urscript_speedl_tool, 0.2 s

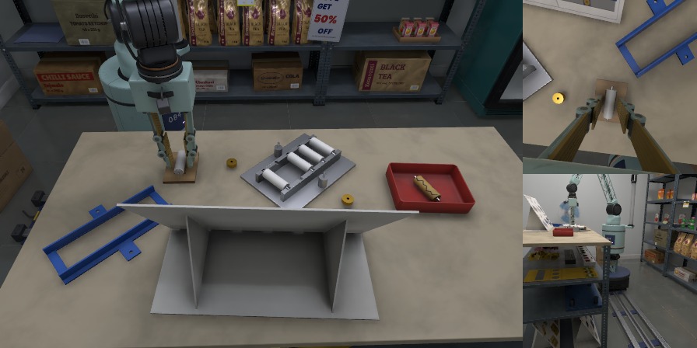R -205 604 660, 0 100 0, -100 0 -3, 39. Base. Camera 1495, 0 71 70, 100 -1 0

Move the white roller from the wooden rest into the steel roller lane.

speedl(in_tool([0.002, -0.002, 0.002, 0.00, 0.00, 0.00]), a=5)
rq_move(229)
set_base([0.000, 0.000, 0.00])
